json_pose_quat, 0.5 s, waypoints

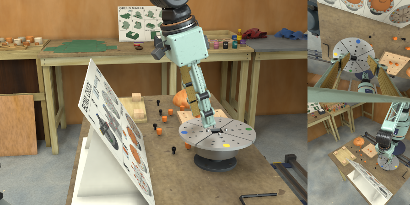R 883 343 144, -28 -3 -96, 11 -99 -1, 77. Base. Camera 1117 1251 507, -10 -94 -34, -99 11 -1
{"arm": {"position": [0.883, 0.343, 0.144], "rotation": [0.004, 0.988, 0.057, -0.142], "gripper": 0.077}, "base": [0.000, 0.000, 0.000]}

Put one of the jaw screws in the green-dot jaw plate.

{"arm": {"position": [0.963, 0.171, 0.126], "rotation": [0.009, 0.979, 0.199, -0.037], "gripper": 0.027}}
